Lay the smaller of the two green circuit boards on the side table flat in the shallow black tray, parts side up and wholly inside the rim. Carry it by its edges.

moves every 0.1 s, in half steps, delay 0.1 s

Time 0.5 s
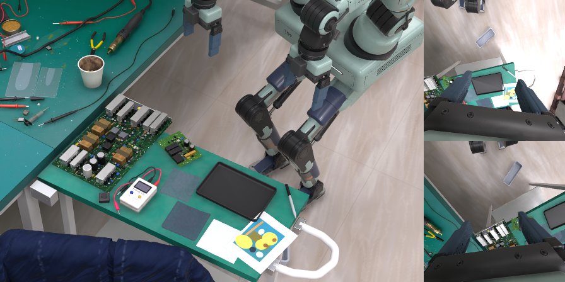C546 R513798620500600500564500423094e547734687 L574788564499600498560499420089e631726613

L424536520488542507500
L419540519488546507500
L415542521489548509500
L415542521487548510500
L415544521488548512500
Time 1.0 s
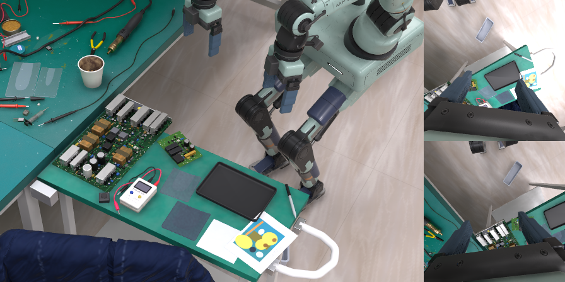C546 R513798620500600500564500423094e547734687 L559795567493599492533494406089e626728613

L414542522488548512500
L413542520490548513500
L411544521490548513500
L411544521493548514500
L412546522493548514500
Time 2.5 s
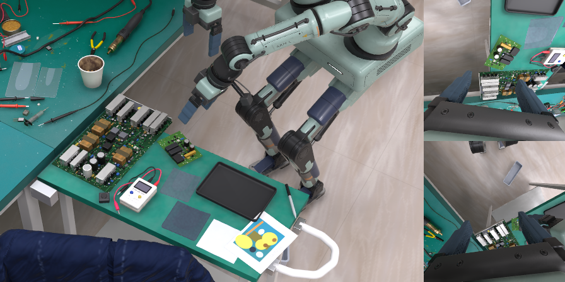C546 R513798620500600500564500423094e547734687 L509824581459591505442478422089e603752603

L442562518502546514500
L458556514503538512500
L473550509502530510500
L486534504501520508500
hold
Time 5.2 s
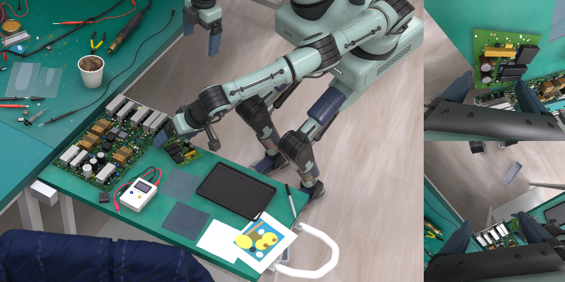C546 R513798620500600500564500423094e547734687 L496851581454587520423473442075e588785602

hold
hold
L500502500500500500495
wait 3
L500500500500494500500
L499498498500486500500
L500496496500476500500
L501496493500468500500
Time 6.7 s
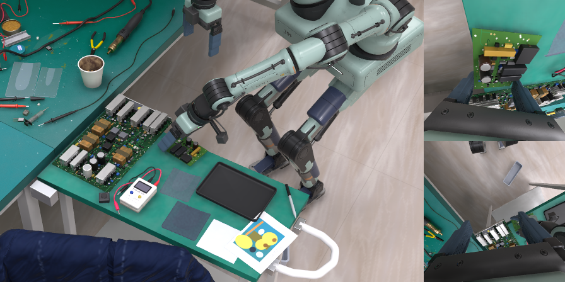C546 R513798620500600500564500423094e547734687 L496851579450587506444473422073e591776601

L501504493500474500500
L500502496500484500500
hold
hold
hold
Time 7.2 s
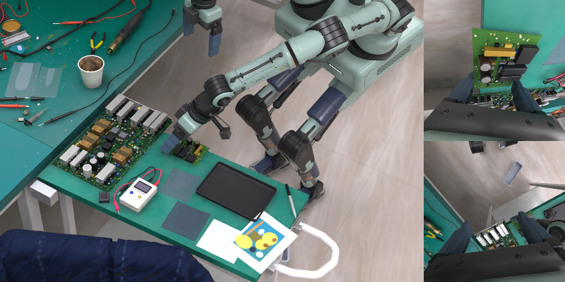C546 R513798620500600500564500423094e547734687 L496851578450587499455473415073e591772602

hold
L501500502500500500514
hold
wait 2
L498498501503500501500
L498496501510502504500
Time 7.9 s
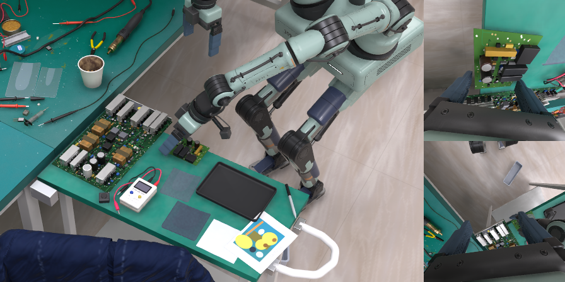C546 R513798620500600500564500423094e547734687 L497851578450587499455473415087e591772602

L498494501522504506500
L499490503533506510500
L497488503540506511500
L497486503543506514500
L497488503540504513500
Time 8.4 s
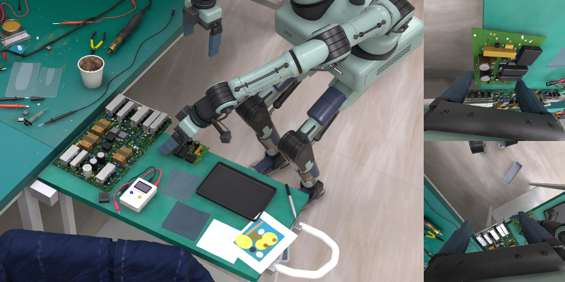C546 R513798620500600500564500423094e547734687 L496850578447584512454484413087e593777599

L499492503535502511500
L499494503525502509500
hold
hold
hold
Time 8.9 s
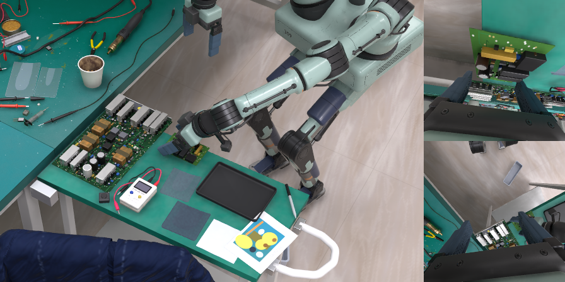C546 R513798620500600500564500423094e547734687 L496848579441575531453500412087e594787597

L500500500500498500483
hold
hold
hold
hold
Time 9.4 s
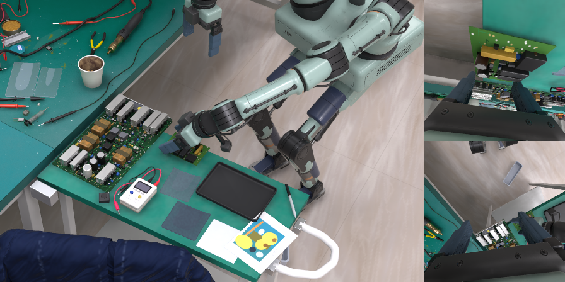C546 R513798620500600500564500423094e547734687 L496848579441574531454500411074e594787597

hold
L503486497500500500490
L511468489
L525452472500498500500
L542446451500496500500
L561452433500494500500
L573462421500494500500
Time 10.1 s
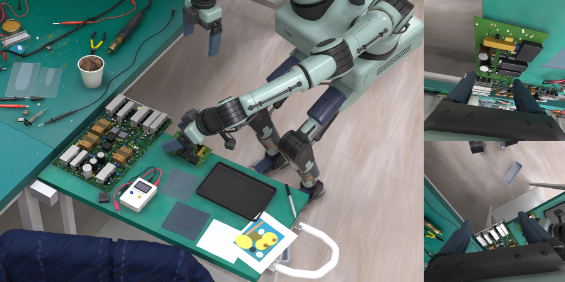C546 R513798620500600500564500423094e547734687 L499842576441574531454500411075e597783595

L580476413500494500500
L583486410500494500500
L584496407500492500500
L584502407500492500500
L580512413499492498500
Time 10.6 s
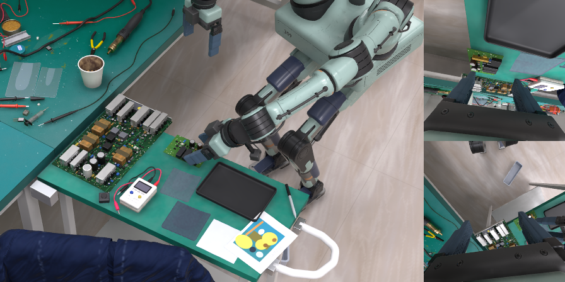C546 R513798620500600500564500423094e547734687 L514837559439574528458500409075e607780589

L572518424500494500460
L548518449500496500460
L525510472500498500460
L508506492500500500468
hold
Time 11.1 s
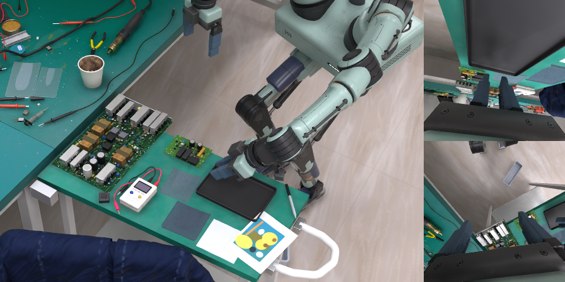C546 R513798620500600500564500423094e547734687 L527840545438574526462500407023e612784585

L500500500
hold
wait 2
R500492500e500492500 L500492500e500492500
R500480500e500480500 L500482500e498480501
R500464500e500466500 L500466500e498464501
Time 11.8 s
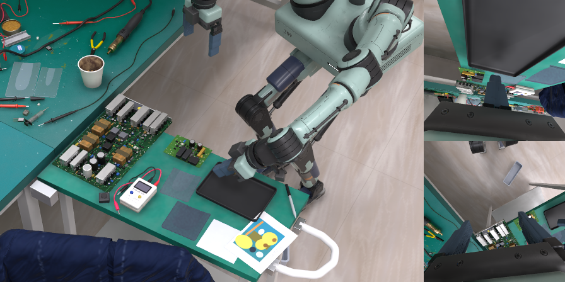C546 R513797620500600500564500423094e547734687 L527839545438574526462500408000e612784585

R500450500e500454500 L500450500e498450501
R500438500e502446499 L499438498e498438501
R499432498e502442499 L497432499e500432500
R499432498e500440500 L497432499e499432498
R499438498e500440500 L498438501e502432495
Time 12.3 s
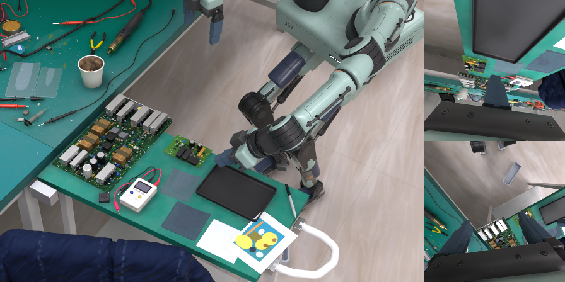C546 R513786620500600500564500423094e548726687 L527828545438574525462500408000e612774586

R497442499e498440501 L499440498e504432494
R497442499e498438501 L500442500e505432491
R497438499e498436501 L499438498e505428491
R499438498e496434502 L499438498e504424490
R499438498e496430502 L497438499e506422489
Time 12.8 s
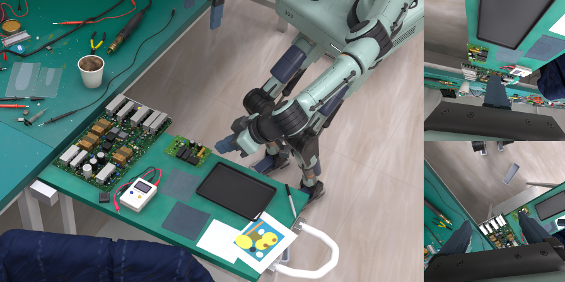C546 R513774620500600500564500423094e547713687 L526816545438574526462500408000e612761584

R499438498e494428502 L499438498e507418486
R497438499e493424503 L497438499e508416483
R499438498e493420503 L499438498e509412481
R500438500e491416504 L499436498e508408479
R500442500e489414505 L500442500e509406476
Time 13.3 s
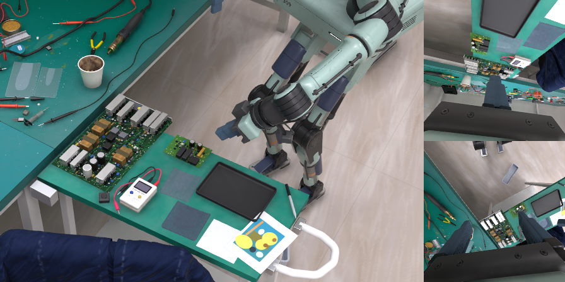C546 R513761620500600500564500423094e546699687 L526803545438574525462500408000e614744582

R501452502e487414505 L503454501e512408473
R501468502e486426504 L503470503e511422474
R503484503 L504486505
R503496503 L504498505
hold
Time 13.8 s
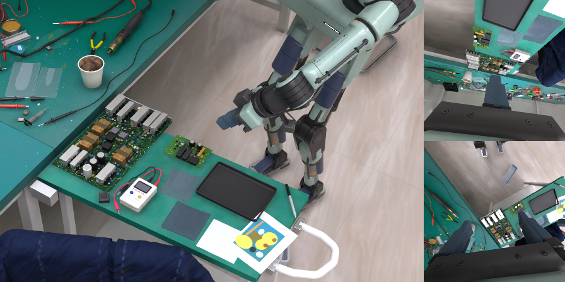C546 R513754620500600500564500423094e544683687 L526796545438574526462500408000e616727577

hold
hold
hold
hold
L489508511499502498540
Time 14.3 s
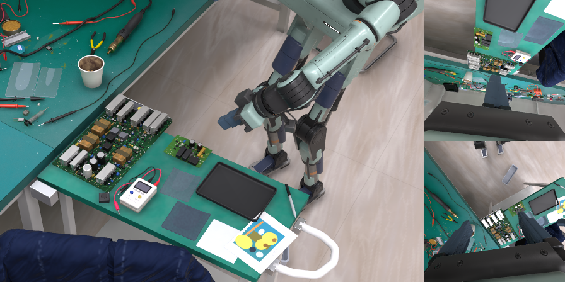C546 R513754620500600500564500423094e544683688 L527796545438574526462500408000e616727577

L478520525498502494540
L458540544496504491540
L445556558493504488540
L435568571491506484534
L433576577488506483500
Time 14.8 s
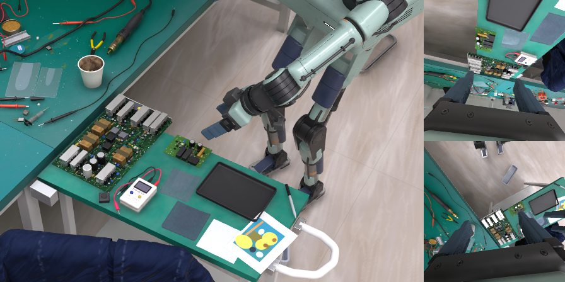C546 R513754620500600500564500423094e544683688 L522801551442577525460500408081e611728578

L429582578490506482500
L429586578490506482500
L430592576490506482500
L435594571488506483500
L444596563488506483500
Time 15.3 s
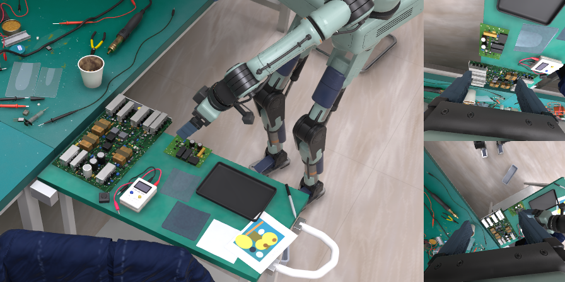C546 R513754620500600500564500423094e544683688 L507820567454586522456499410089e595734584

L455592552489506485500
L467582536491504489500
L481566521494502492500
L491542510496502495500
hold
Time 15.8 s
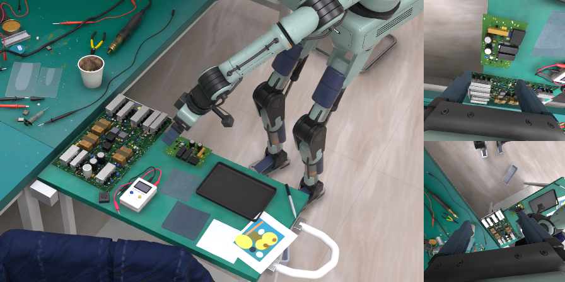C546 R513754620500600500564500423094e544683688 L499836576462591518453498412089e581747594

L498506501
hold
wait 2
L500506500
L499514498
L499526498501498502500
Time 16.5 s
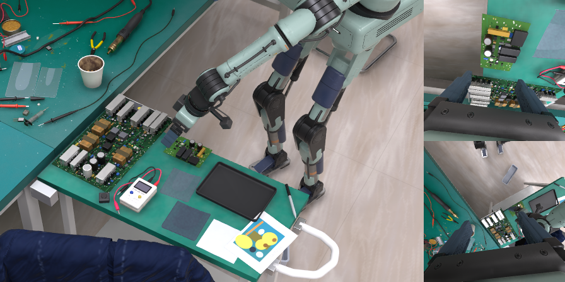C546 R513754620500600500564500423094e544683688 L499838576463591517452497412089e580749595

L499534498502498504500
L500540500
L502542499502498504500
L500540500
L500536500501500502500
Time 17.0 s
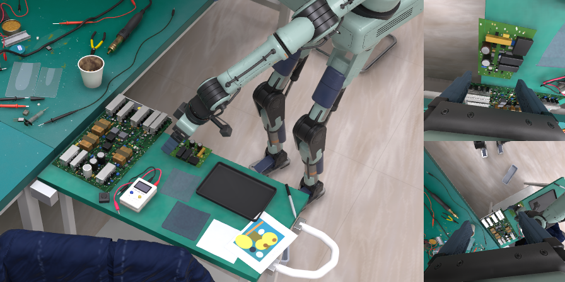C546 R513754620500600500564500423094e544683688 L499845576461590518454497411089e580755596

L500526500
L500520500
hold
hold
hold
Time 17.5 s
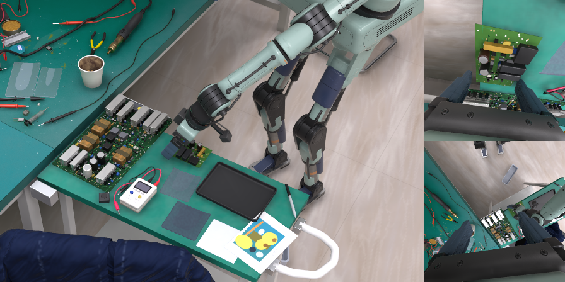C546 R513754620500600500564500423094e544683688 L499849576460590518453497412088e580760597

hold
L500504500502500499460
L500504500502500499460
L501504502502500499460
L502504504502500499490
L502504504502500499490
L502504504502500499490
hold
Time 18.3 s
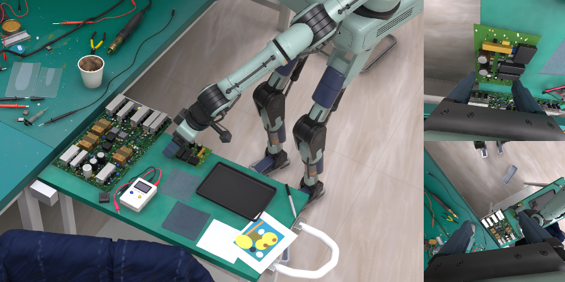C546 R513754620500600500564500423094e544683688 L499849576460590517454496411074e580760597

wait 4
L502496504
L502488504
L502478504
L500472500
L500476500
hold
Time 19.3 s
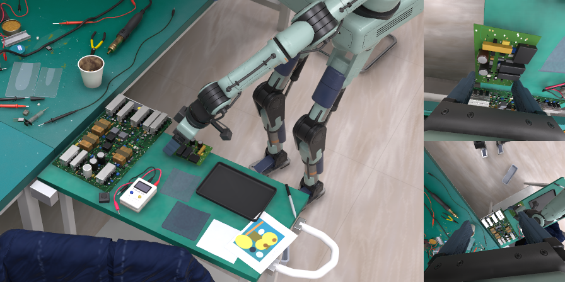C546 R513754620500600500564500423094e544683688 L499847576460590518454497411074e580757596

hold
hold
hold
L509492492
L520484481
L536476463500498500500
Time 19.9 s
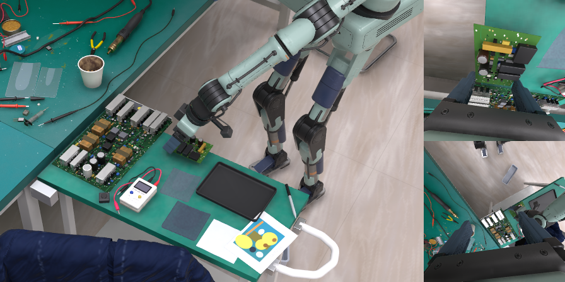C546 R513754620500600500564500423094e544683688 L499845576460590518454497411074e581755595

L552476448
L564480436502496499500
L572484428502496499500
L574488423504496498500
L575492420502496499500
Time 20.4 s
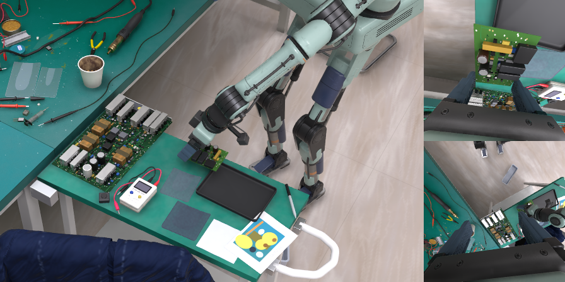C546 R513754620500600500564500423094e544683688 L510841565460590518455498410074e588750588

L575496420502494499500
L575502420
L570506424501494497500
L563510429
L549518446
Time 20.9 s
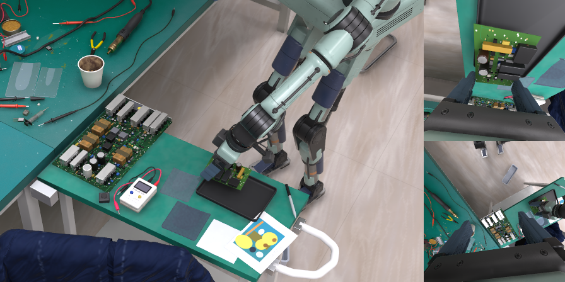C546 R513754620500600500564500423094e544683688 L525840549460590518459499409074e597751582

L536520461500498500500
L521518478
L511510489500498500500
hold
hold
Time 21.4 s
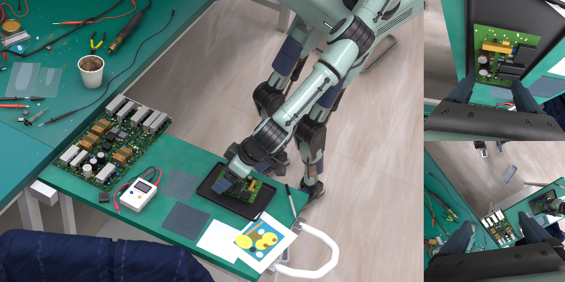C546 R513754620500600500564500423094e544683688 L531844543460590517460500408074e600756581

hold
L500504500
L500512500
L500520500500498500500
L500526500
L500524500
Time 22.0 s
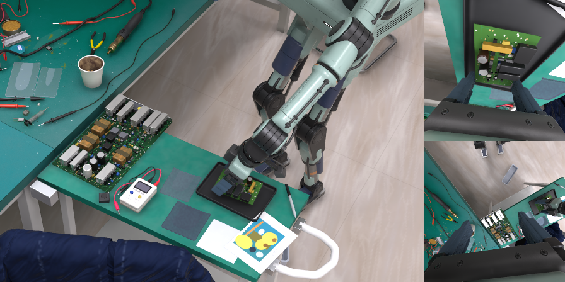C546 R513754620500600500564500423094e544683688 L531846543460590517460500408074e600758581

L500518500
L500510500
hold
hold
hold
L500504500500500500510
